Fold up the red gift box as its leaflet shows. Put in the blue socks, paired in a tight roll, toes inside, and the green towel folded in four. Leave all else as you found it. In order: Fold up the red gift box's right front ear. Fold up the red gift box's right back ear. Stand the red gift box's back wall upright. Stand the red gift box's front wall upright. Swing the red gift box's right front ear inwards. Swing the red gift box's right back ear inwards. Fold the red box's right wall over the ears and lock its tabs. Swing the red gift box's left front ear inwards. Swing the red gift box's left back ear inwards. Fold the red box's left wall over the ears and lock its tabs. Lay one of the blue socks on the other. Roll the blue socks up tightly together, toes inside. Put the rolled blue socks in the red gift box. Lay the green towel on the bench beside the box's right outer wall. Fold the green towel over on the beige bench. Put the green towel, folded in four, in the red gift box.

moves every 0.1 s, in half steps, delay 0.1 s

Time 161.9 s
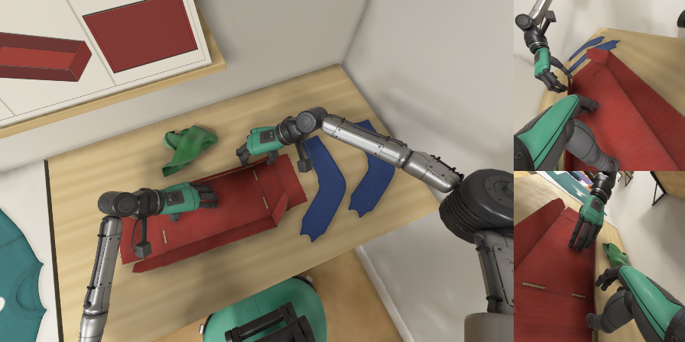C567 R497656322490599500401490499052t515513624i524580625m506580625r490540566l479539560e588593273 L454665288502600503408503462096t516511622i521394624m504393625r487393622l472396602e424629199

hold
R501510496500498494500
R504512493
R504514490499498492500
R505514488499498489500
R503516487499498486500
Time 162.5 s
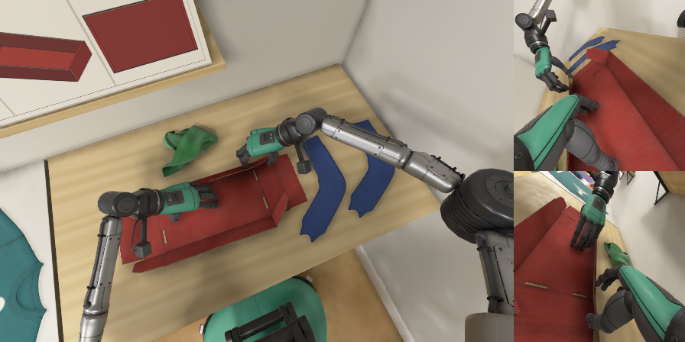C567 R498657321492600501400492499053t515513625i524581625m506580625r490540566l479539560e588592273 L454665288502600503408503462096t516511622i521394624m504393625r487393622l472396602e424629199

R503516487498498487500 Lm497507502
R503518487498498485500t500501500
R503520484497498482500
R503524484497498482500
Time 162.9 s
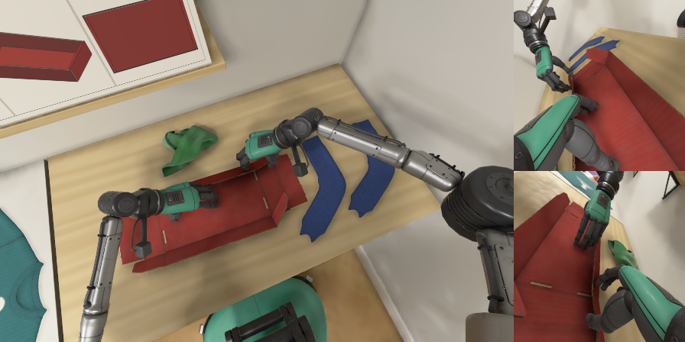C567 R498657320499600501400499500053t515513625i523581625m506580625r490540566l479539560e587591274 L454665288502600503408503462096t516511622i521394624m504394625r487393622l472396602e424629199

R505528486498498485500
R508532485496496486500i504493500
R508534485496496486500
R508536485496496486500 Lm498507503
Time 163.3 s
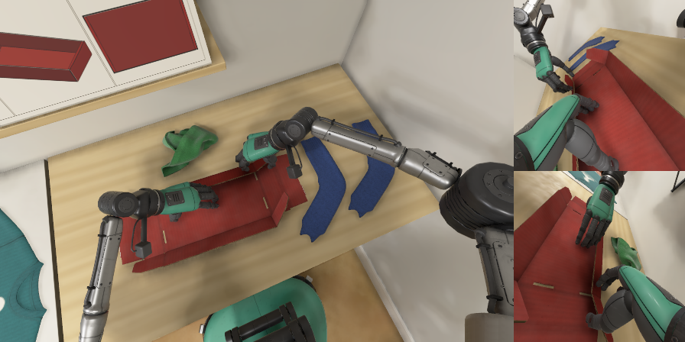C567 R498658319505600502400505501052t515513625i522581625m506580625r490540566l479539560e586590275 L454665287502600503407503462096t515511622i521394624m503394625r487393622l472396602e424629199

R509538484496496486500i505493501
hold
Lm499507503
R510540485i506494501
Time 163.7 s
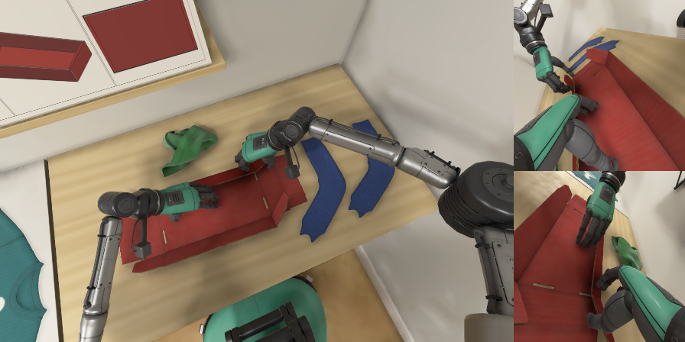C567 R498658319507600502400507501052t515513625i522580625m506580625r490540566l479539560e585589275 L454665287502600503407503462096t516511622i521394624m504394625r487393622l472396602e424629199

hold
hold
Ri506494500
Ri507495500 Lm499507502
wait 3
R509530487495494490500
R508520491495494496500
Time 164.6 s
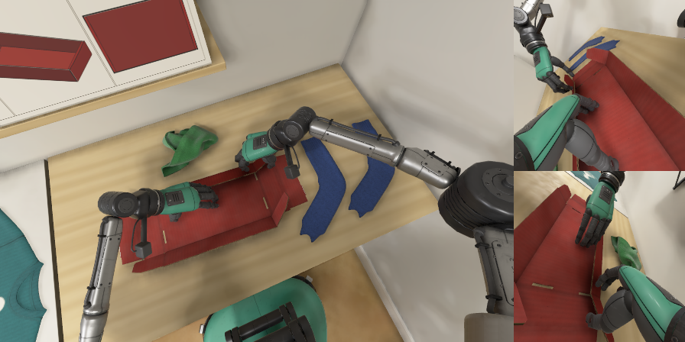C567 R498658319507600502400507502051t515514625i523580625m506580625r490540566l479539560e585589275 L454665287502600503408503462096t516511622i521394624m504394625r487393622l472396602e424629199

R506512500497494497500
R502504504497494497500 Ll499500500
R498500509497496497500i504495500
R497498513497496500500i503495500 Lm497506503
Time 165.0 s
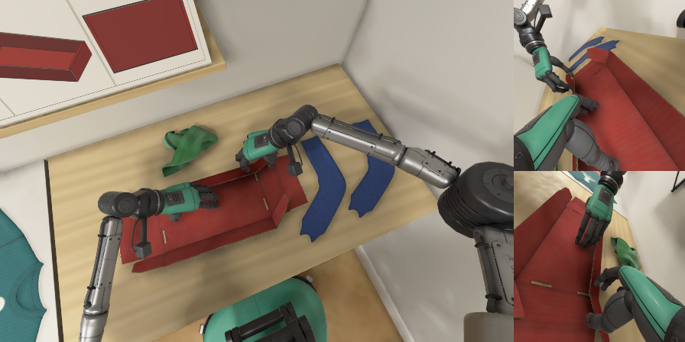C567 R498657320505600501400505500051t515514625i528579626m506580625r490540566l479539560e585590275 L454665287502600503407503462096t516511622i521394624m505394625r487393622l472396602e424629199

R495498517i502497500
R496498520i500498500e485492508
R493498523
R493500526i498500500
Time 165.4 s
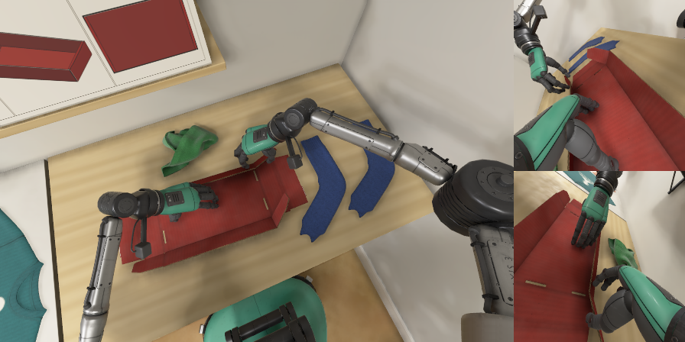C567 R497655323505600500400505498050t515514625i529577626m506580625r490540566l479539560e583589276 L454665287502600503407503462096t515511622i521394624m504394625r487393622l472397603e424630199

R490502526i498500500
R492504525i498501499 Lm497507502
R492502522i498501499
R494502522i498502500
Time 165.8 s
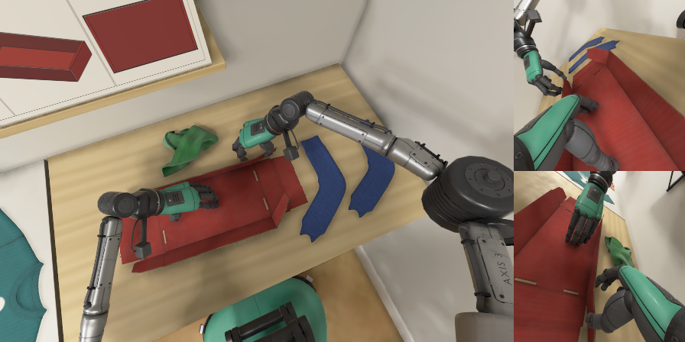C567 R496654327505600500400505498050t515514625i526577625m506580625r490540566l479539560e579589277 L454665287502600503407503462096t516511622i521394624m504394625r487393622l472397603e424630199

R493498520i498503500
R493494520i498502500 Lm496506502
R493490520
R494488516499498502500
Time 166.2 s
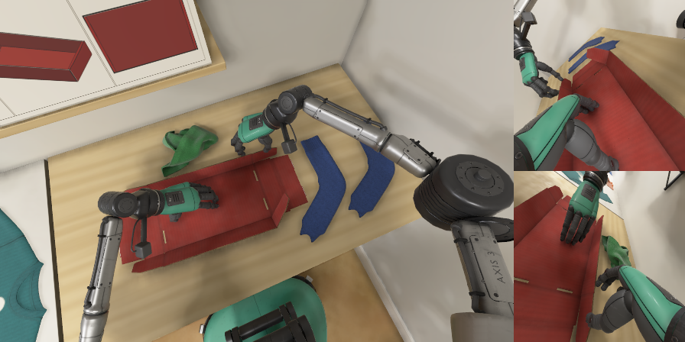C567 R495653330505600500400505498051t515514625i524580625m506580625r490540566l479539560e576589278 L454665287502600503407503462096t516511622i521394624m504394625r487393622l472397603e424630199

R497486513499496502500
R496482510
R496480510500496500500
R496480507499496502500
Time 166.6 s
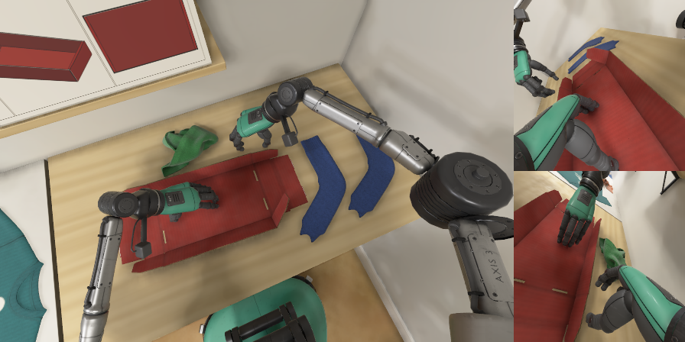C567 R494649332504600500400504496052t515514625i523580625m506580625r490540566l479539560e574588279 L454665287502600503407503463096t515511622i521394624m504394625r487393622l472397603e424630199

R498482506499496502500
R498488506
R498494506500498500500
hold
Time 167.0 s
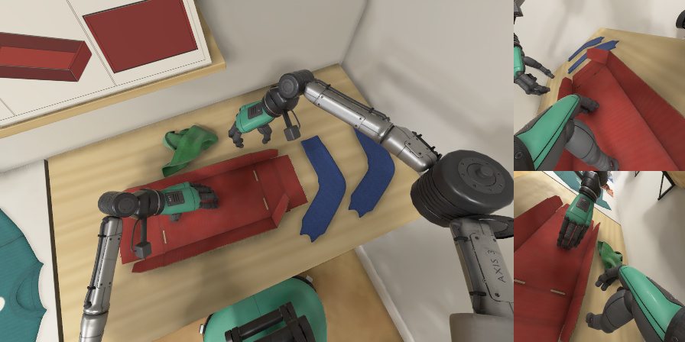C567 R494645333504600500400504494052t515514625i523580625m506580625r490540566l479539560e574587279 L454665287502600503407503463096t515511622i521394624m504394625r487393622l472397603e424630199

R499504504
Lt502497501
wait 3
R498504506
Lm497506503
hold
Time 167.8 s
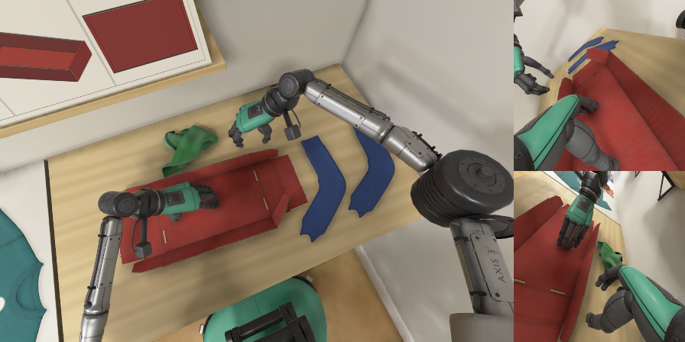C567 R494645333503600501400504493052t515514625i523580625m506580625r490540566l479539560e574587279 L454665287502600503407503463096t515511622i521394624m504394625r487393622l472397603e424630199

hold
hold
Lt502497500m496505503
hold
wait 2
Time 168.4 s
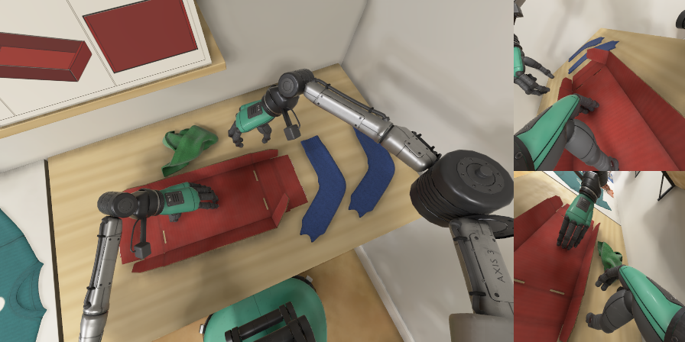C567 R494645333504600501400504493052t515514625i523580625m506580625r490540566l479539560e573587279 L454665287502600503407503463096t516511622i521394624m504393626r487393622l472397603e424630199

Lm496506502
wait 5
Lm497506502
Lt503498501
Lm496506501
hold
hold
hold
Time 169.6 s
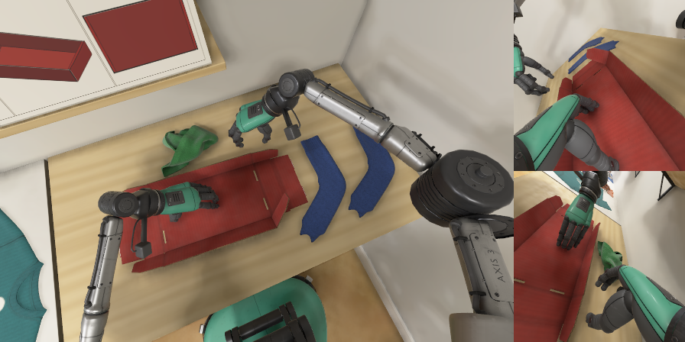C567 R494645333503600500400503493052t515514625i523580625m506580625r490540566l479539560e573587279 L454665287502600503407503463096t516512622i521394624m504394625r487393622l472397603e424630199

R497504503
hold
Lm497505503
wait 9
Lm496505503
hold
hold
hold
hold
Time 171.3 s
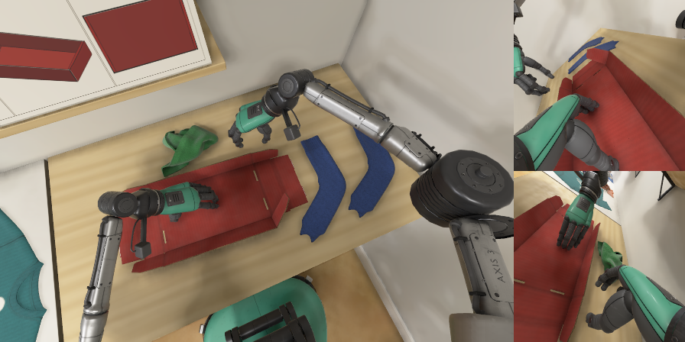C567 R494645333503600500400504493052t515514625i523580625m506580625r490540566l479539560e573587279 L454665287502600503407503463096t516511622i521394624m504394626r487393622l472397603e424630199

hold
Lm496504502
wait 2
R498502496500494500500
R500500484499486502500
R502496473499476502500
R505496464499470502500e511494499
R503496460499468502500
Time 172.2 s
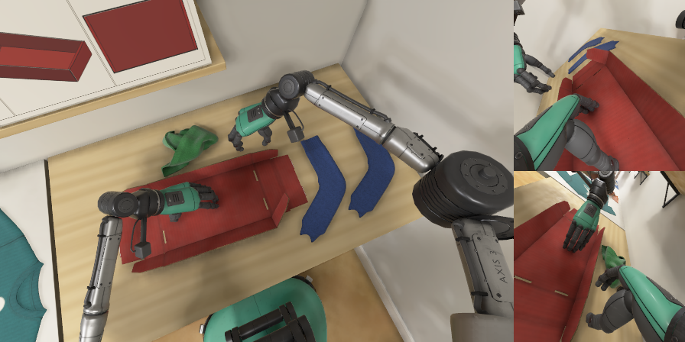C567 R494644329503600501401503484052t515514625i523580625m506580625r490540566l479539560e575587279 L454665287502600503407503463096t516511622i521394624m504394625r487393622l472397603e424630199

R503498457497468500500
R503500457496468502500
R504500459496468502500
R506500457497468500500
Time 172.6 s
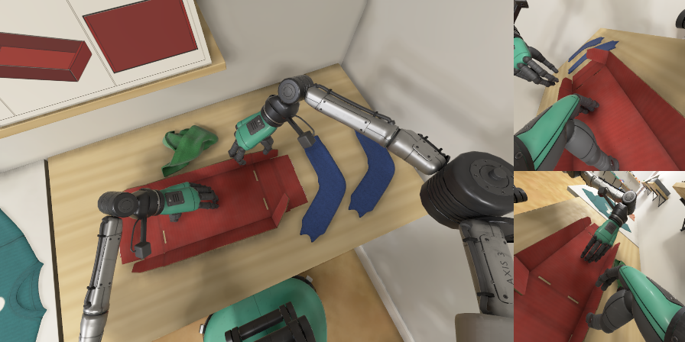C567 R495643320502600501407502462052t515514625i523580625m506580625r490540566l479539560e577587278 L454665287502600503407503463096t516511622i521394624m504394625r487393622l472397603e424630199

R505502454497468500500
R505502454499468502500
R507502456497468503500 Lm496504501
R507502456496468502500e507498498
